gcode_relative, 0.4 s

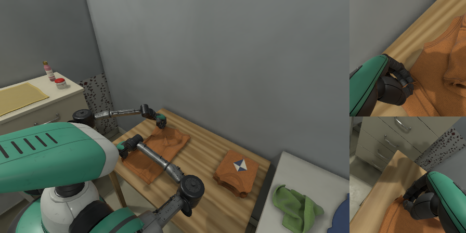R 386 172 37, 0 3 -100, 3 100 3, 0, tips 13 45 122, 18 57 125, 4 56 124, -13 52 122, -27 54 110. L 720 187 20, 2 -1 -100, -99 13 -2, 0, tips 16 -44 121, 21 -58 124, 4 -59 124, -13 -57 121, -28 -59 110. Base. Camera 88 -400 812, 62 47 -63, 62 -79 3

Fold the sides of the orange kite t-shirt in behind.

T2 G91 G1 X1.7 Y-0.3 Z0.1 A-0.2 B-0.4 C0.0 S0.0
T2 M100 (thumb) 1.8 -12.8 -7.0
T2 M100 (index) -0.2 8.6 -2.9
T2 M100 (middle) -0.1 5.4 -1.5
T2 M100 (ring) 0.0 1.4 0.0
T2 M100 (little) -0.1 2.6 0.0
